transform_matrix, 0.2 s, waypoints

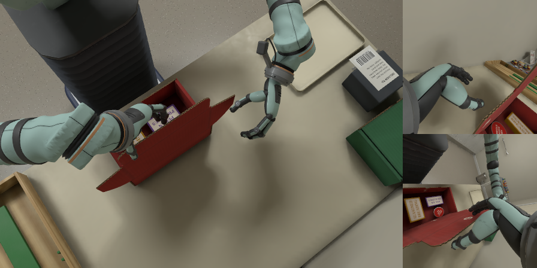R 532 -63 299, 25 0 -97, -39 91 -10, 75, tips 13 -5 104, 18 83 106, 3 83 105. L 593 129 195, -23 -84 -50, -97 25 1, 49, tips 13 -9 105, 18 -70 105, 4 -70 105. Base. Camera 747 -100 966, -23 18 -96, 59 80 1
right matrix: -0.885 -0.394 0.250 0.532 -0.407 0.913 -0.002 -0.063 -0.228 -0.103 -0.968 0.299; gripper: 0.075; thumb: 0.013 -0.005 0.104; index: 0.018 0.083 0.106; middle: 0.003 0.083 0.105
left matrix: -0.117 -0.967 -0.225 0.593 -0.484 0.254 -0.838 0.129 0.867 0.011 -0.498 0.195; gripper: 0.049; thumb: 0.013 -0.009 0.105; index: 0.018 -0.070 0.105; middle: 0.004 -0.070 0.105
base: 0.000 0.000 0.000

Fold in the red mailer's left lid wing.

right matrix: -0.927 -0.279 0.251 0.532 -0.289 0.957 -0.002 -0.064 -0.239 -0.074 -0.968 0.296
left matrix: -0.139 -0.947 -0.290 0.571 -0.424 0.321 -0.847 0.130 0.895 0.005 -0.446 0.195; gripper: 0.050; thumb: 0.013 -0.008 0.104
